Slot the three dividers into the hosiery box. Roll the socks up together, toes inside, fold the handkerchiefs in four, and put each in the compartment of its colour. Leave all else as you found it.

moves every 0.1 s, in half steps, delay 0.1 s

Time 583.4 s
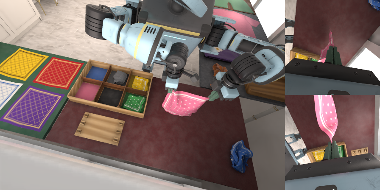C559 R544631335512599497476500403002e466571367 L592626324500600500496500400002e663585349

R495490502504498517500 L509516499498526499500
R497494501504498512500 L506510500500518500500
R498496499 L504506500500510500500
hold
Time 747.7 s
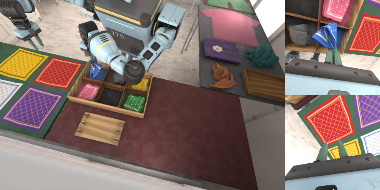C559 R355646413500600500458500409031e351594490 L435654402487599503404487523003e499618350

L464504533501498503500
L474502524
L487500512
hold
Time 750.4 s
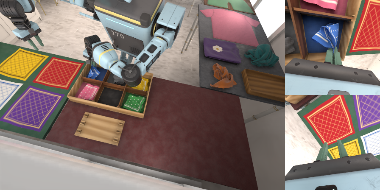C559 R355646413500600500458500409031e351594490 L429678409478597505408477533003e497630355

L523526496501496503500
L526524495501494498500
L527524496501494496500
L529526496500496494500
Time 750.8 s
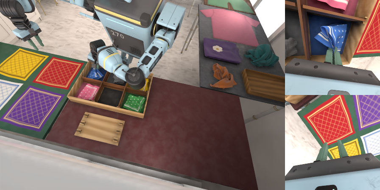C559 R355646413500600500458500409031e351594490 L434683408477597505407476529003e502633353

L526526495498494493500
L517530496498494489500
L509532499498494484500
L504528501499494487500
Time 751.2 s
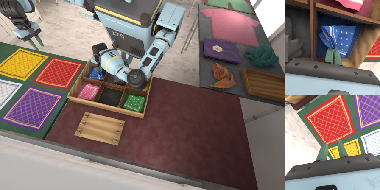C559 R355645413500600500457500409031e351594490 L439690407484599504405483525003e505636353

L500520500499496491500
L500510500
L500502500499500497500
hold
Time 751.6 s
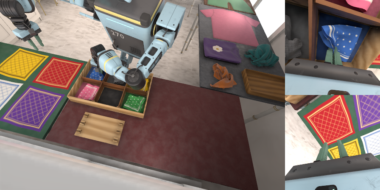C559 R355646413500600500458500409031e351594490 L439693407489599502403489523003e502637355

hold
L503498497500500500517
L508494497
L510488497
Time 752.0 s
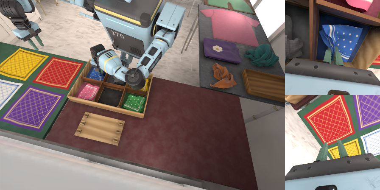C559 R355646413500600500458500409031e351594490 L439693407490599502403490523016e502637355

L512482496
L514480497500500496500
L513478499500500494500
L511478498499500491500
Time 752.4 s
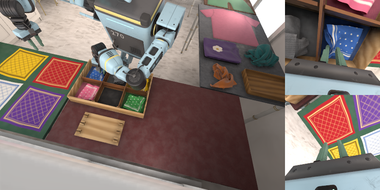C559 R355646413500600500458500409031e351594490 L442689406492600502403492523020e503635353

L510478497497500486500
L507476498498500489500
L505476498498500493503
L505476498
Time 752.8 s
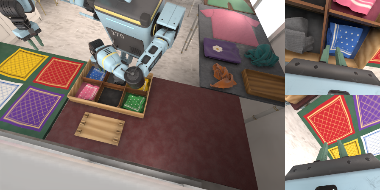C559 R355646413500600500457500409031e351594490 L444683406499600501403499523021e501632353

L503476499
L500476500
L502476501
L502476501
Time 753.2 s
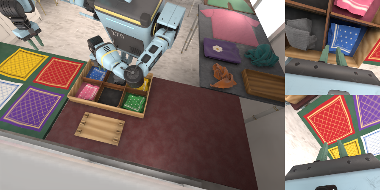C559 R355646413500600500458500409031e351594490 L445678406500600500403500523023e500630353

L500478500500500500503
L500482500
L503486499
hold
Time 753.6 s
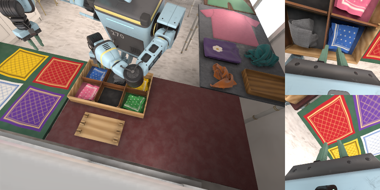C559 R355646413500600500458500409031e351594490 L445674406500600500403500523026e500627352

L500498500
hold
hold
L504486495500500500503
L512470490500500500512
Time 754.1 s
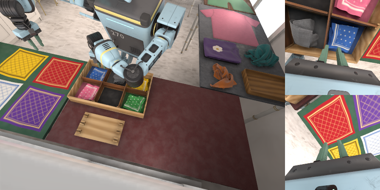C559 R355646413500600500458500409031e351594490 L445673406500600500403500523026e500627352

L522456483
L529448475500500500504e526456471
L541456466e539454466
L548470458500500500503
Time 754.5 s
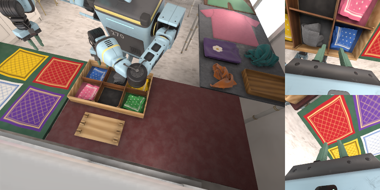C559 R355645413500600500458500409031e351594490 L451663401500600500403500524042e503621348

L554486454
L555494451
L555498451
L555498452500500500505
